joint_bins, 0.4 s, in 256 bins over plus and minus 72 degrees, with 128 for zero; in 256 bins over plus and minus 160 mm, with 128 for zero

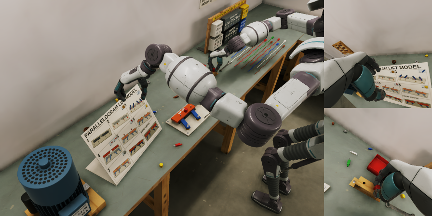R joints 100 44 -92 118 -146 77 -96, 686 -86 60, 0 0 -100, 100 -3 0, 9, tips 21 43 153, 34 73 155, 9 71 154. L joints 96 88 -54 94 64 -77 45, 662 737 345, 0 0 -100, -77 -63 0, 64, tips 21 -16 153, 34 -100 155, 9 -101 154. Torso joints 422. Base. Camera -4 1363 1085, 47 -58 -67, -78 -63 0

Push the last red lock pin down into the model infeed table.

133 126 132 132 135 135 128 0 128 128 128 128 128 128 128 128 128 128 128 128 128 128 128 128 138 128 128 128 128 128 128 128 128 128 128 128 128 128
